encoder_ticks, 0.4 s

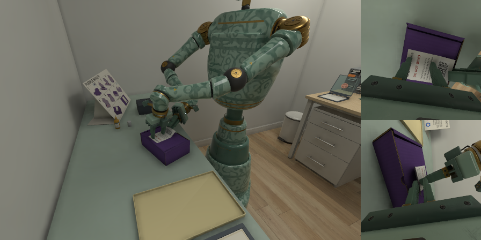R joints 54 26 -108 99 -11 -75 43, 469 -33 898, 88 32 -36, 37 4 93, 12. L joints 61 -6 -62 39 83 -86 -24, 543 -30 886, 1 -25 -97, -100 -7 1, 46. Torso joints 422. Base. Camera 863 581 1314, -53 -71 -46, -80 60 -1
2663,2344,819,3176,1919,1200,2538,12,2741,1983,1346,2488,2990,1069,1771,46,422,0,0,2048

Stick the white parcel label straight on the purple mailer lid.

2632,2369,826,3246,1914,1147,2527,12,2741,1977,1345,2471,2986,1080,1758,47,422,0,0,2048
